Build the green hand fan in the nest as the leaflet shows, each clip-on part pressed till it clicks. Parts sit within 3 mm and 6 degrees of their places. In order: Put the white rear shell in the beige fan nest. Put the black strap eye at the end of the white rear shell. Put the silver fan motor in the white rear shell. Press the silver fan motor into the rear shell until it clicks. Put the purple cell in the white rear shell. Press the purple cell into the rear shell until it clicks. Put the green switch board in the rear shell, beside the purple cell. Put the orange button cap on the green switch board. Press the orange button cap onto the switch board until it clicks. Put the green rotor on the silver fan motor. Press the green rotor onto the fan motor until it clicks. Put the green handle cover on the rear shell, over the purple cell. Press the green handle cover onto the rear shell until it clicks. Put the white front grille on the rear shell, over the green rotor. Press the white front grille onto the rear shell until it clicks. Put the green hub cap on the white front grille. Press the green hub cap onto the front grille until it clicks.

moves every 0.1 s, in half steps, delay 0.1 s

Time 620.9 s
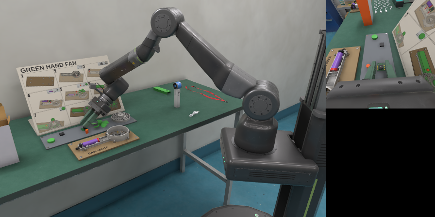C524 R410628484438563453439500580026e502520482

hold
hold
R502498500500500500474
hold
hold
hold
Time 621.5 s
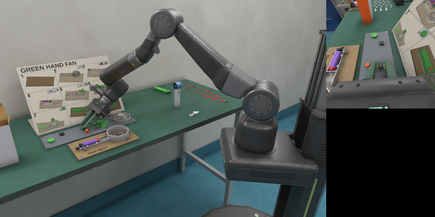C524 R410630484438563453439500580020e502521482

hold
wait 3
R506486496
R511472489
R527462476
R542460462
